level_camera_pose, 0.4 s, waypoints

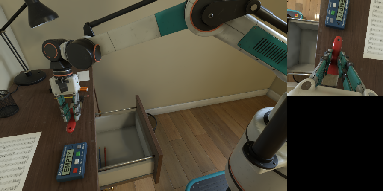R -280 454 469, 4 96 -26, -99 0 -14, 27. Camera 1317, 1 60 80, 100 -2 0
R430614367504596474401500486027

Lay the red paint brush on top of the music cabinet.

R430620367504597474401500486000
